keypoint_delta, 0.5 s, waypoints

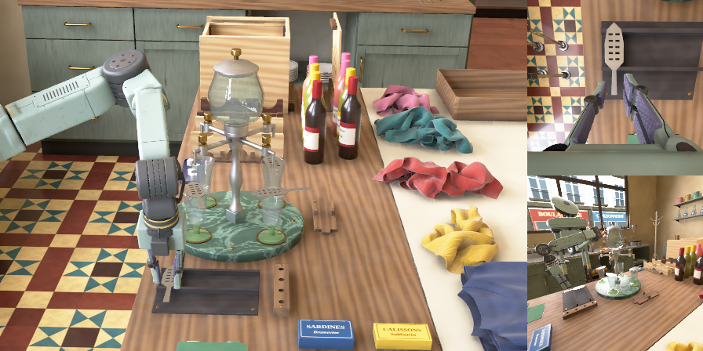R -173 789 1261, 0 96 28, 100 0 -1, 27. Base. Camera 858, 1 42 91, 100 -2 0

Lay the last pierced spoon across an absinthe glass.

R499541503499501499499501499
